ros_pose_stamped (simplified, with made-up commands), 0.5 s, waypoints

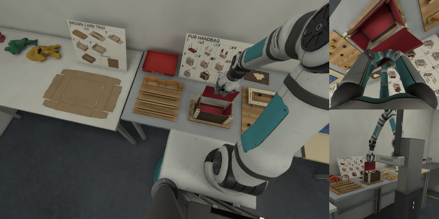R 475 -2 230, 9 -1 -100, 100 3 9, 12, tips 0 -10 145, 11 -4 148, 8 13 147, -9 13 147, -11 -4 147. Base. Camera -2 201 938, 38 9 -92, 24 -97 0
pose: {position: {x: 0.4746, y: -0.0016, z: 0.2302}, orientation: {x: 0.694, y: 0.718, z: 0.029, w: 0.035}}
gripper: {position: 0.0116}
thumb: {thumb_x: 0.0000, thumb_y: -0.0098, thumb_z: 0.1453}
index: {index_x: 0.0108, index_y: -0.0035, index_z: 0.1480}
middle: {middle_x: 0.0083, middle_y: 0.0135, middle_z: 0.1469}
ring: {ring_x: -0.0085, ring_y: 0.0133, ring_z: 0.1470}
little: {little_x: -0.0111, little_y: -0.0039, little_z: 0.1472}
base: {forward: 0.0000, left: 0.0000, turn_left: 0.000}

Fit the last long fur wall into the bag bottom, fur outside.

pose: {position: {x: 0.4751, y: -0.0015, z: 0.2171}, orientation: {x: 0.694, y: 0.718, z: 0.030, w: 0.036}}
gripper: {position: 0.0000}
thumb: {thumb_x: 0.0000, thumb_y: -0.0069, thumb_z: 0.1442}
index: {index_x: 0.0067, index_y: 0.0024, index_z: 0.1449}
middle: {middle_x: 0.0061, middle_y: 0.0078, middle_z: 0.1444}
ring: {ring_x: -0.0057, ring_y: 0.0078, ring_z: 0.1445}
little: {little_x: -0.0081, little_y: 0.0011, little_z: 0.1444}
